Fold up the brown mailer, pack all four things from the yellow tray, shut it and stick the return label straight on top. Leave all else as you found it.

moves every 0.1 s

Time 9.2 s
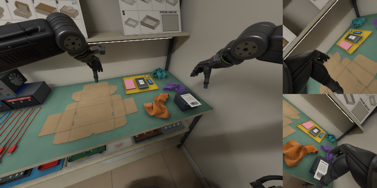C541 R568558340500600500486500599081t513490603i518589604m503589605r489590602l476588586e616514256 L452554346500600500514500401080t513510603i518411604m503410605r489410602l476412586e399524273 E492540

R500499499 L499499499
R499497499 L499497499
R499492499e499492501 L500492499e500493501
R499484498e499484501 L500484499e500485501
R500475498e499476501 L500476498e500477501
R500468498e499472500 L499469498e501472500
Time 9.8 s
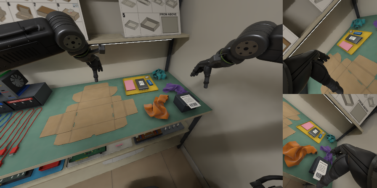C541 R568558340500600500486500599081t513490603i518589604m503589605r489590602l476588586e616514256 L452554346500600500514500401080t513510603i518411604m503410605r489410602l476412586e399524273 E492540

R500467499e498471501 L499467498e501472500
R500469499e499472501 L499469499e501473501
R499472499e499472501 L500472499e501473501
R499473499e499473501 L500474499e500474501
R499474499e499473501 L500474499e500474501
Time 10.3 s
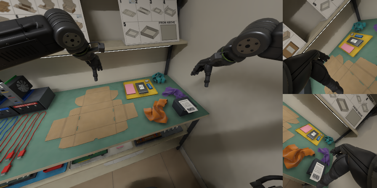C541 R568556340500600500486500599081t513490603i518589604m503589605r489590602l476588586e616514256 L452552346500600500514500401080t513510603i518411604m503410605r489410602l476412586e399523273 E492540

R500473498e499473501 L499473498e500474501
R500473498e500473501 L499472498e500474501
R500472498e500473501 L499473499e500473501
R499476499e500473502 L500476499e500474501
R499482499e500478502 L500483499e499479501
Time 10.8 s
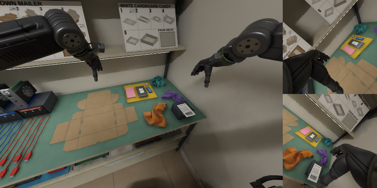C541 R568557340500600500486500599081t513490603i518589604m503589605r489590602l476588586e616514256 L452553346500600500514500401080t513510603i518411604m503410605r489410602l476412586e399524273 E492540

hold
hold
hold
hold
B501502501
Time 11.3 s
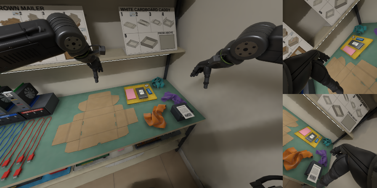C541 R568558340500600500486500599081t513490603i518589604m503589605r489590602l476588586e616514256 L452554346500600500514500401080t513510603i518411604m503410605r489410602l476412586e399524273 E492540

B507509506
B515520513
B523531520
B530540525
B534546529
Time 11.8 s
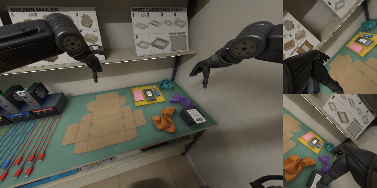C540 R567558341500600500486500599081t513490603i518589604m503589605r489590602l476588586e614514257 L451554346500600500515500401080t513510603i518411604m503410605r489410602l476412586e397525273 E492540

B535548530
B533546529
B530540526
B524532521
B516522514
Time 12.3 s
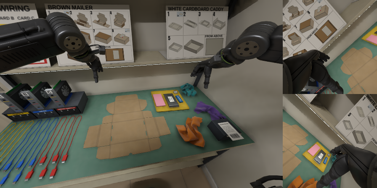C541 R568558340500600500486500599081t513490603i518589604m503589605r489590602l476588586e618514255 L453554345500600500514500401080t513510603i518411604m503410605r489410602l476412586e400524272 E492540

B508511507
hold
hold
hold
hold
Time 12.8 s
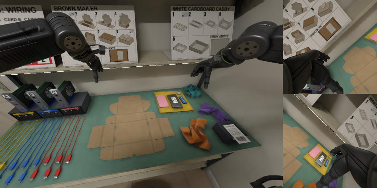C541 R568558340500600500486500599081t513490603i518589604m503589605r489590602l476588586e615515257 L452554346500600500514500401080t513510603i518411604m503410605r489410602l476412586e398524273 E492540

hold
hold
L499499498
hold
hold
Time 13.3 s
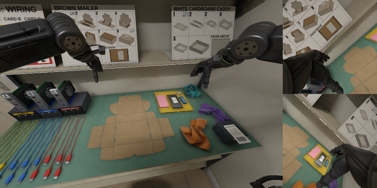C541 R568558340500600500486500599081t513490603i518589604m503589605r489590602l476588586e616514256 L452554346500600500514500401080t513510603i518411604m503410605r489410602l476412586e399524273 E492540

hold
hold
hold
hold
Lm500503500
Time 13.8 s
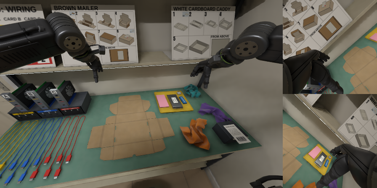C541 R568558340500600500486500599081t513490603i518589604m503589605r489590602l476588586e616514256 L452554346500600500514500401080t513510603i518411604m503410605r489410602l476412586e399524273 E492540

Li498500500m500520498r500513501l500504502
Li496500500m501543484r500537494l502524506
Li496500500m502547463r502553471l505549493
Li497500500m501530463r502541456l506550469
Lm501511476l504529462
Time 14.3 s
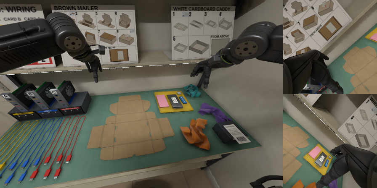C541 R568558340500600500486500599081t513490603i518589604m503589605r489590602l476588586e616514256 L452554346500600500514500401061t513510603i513411604m505462569r491466568l482467570e399524273 E492540

Ll501507471
Lm500501495r500500496
Lm500500497r500500498
Rm500497500 Lr500500498
Ri498500500m500480498r500487501l500496502 Ll500500499
